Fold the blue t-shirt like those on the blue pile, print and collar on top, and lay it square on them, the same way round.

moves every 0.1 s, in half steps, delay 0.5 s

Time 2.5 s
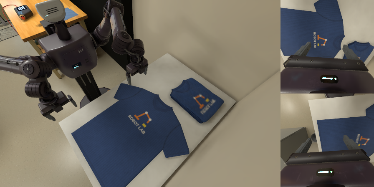C558 R395661322500600500575500566110e325593351 L491654374500600500575500566110e458592444

R500460504e508460499 L498462504e501464492
R498460504e506460498 L498460504e501464492
R498462504e506462496 L500464504e502464494
R500474502e505468490 L500476504e510468497
R500488502 L498490504
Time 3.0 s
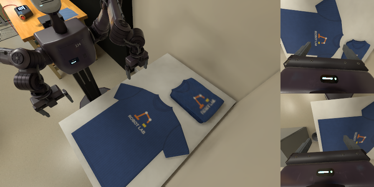C558 R395648322500600500575500566110e325581352 L491642374500600500575500566110e457581443

L500498502
hold
hold
hold
R500498504
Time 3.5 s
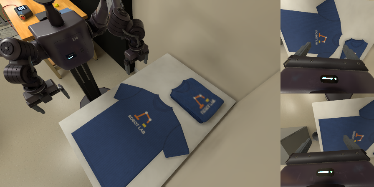C558 R395640322500600500575500566110e325571351 L490633375500600500575500566110e458570444

R500500504500498500500
R502500502502496498500
R504502500504492494500
R506502500505486490500e494504496
R508504501505482488500
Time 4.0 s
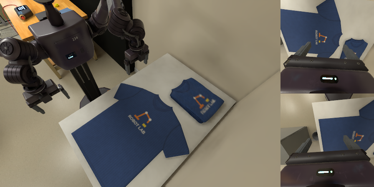C558 R395640322500600500575500566110e325571351 L491633374500600500575500566110e458570444

R510504499507476487500e488506495
R512506499509472483500e484510495
R514504499508468477500e477514492
R514502499508464473500e471516490
R510500499506460470500e469520490 L498498504
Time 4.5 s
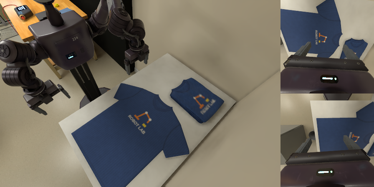C558 R396641322505600504569494572110e323571350 L491633374500600500575500566110e458570444

R508498495505456464500e463526491
R503494488503454458500e452530492
R492492479498458452500e442536495
R479492466494466451500e436544499
R463496455489480457500e438548503
